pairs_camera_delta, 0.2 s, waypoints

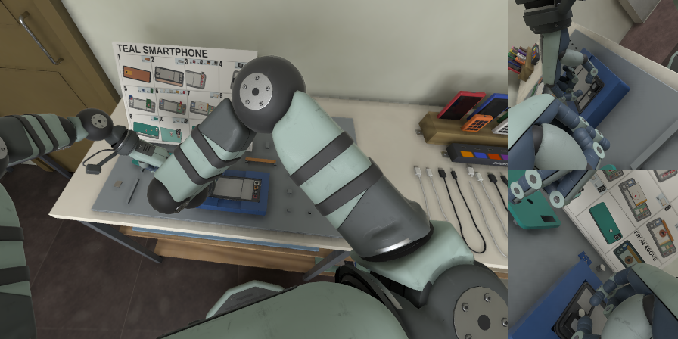R -130 47 646, -1 51 86, 10 -86 51, 8, tips 14 25 90, 14 54 92, 6 37 57, -8 35 51. L -254 13 635, 0 53 85, -100 -7 4, 0, tips 18 -37 67, 15 -39 104, 5 -36 62, -8 -33 56. Base. Head -18 57. Camera 629, 0 -54 -84

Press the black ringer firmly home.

R: position x=-2 y=-22 z=+9 rotation rx=+0.0 ry=-6.2 rz=-10.8 grip=+9 thumb thumb_x=-1 thumb_y=-7 thumb_z=+0 index index_x=-1 index_y=+6 index_z=-1 middle middle_x=+0 middle_y=+0 middle_z=+5 ring ring_x=+0 ring_y=-1 ring_z=+3 | L: position x=+0 y=+0 z=+0 rotation rx=+0.0 ry=-0.1 rz=+0.0 grip=+1 thumb thumb_x=+0 thumb_y=+0 thumb_z=+0 index index_x=+0 index_y=-1 index_z=+1 middle middle_x=+0 middle_y=+0 middle_z=+0 ring ring_x=+0 ring_y=+0 ring_z=+0 | head pan=+0.2 tilt=+0.0
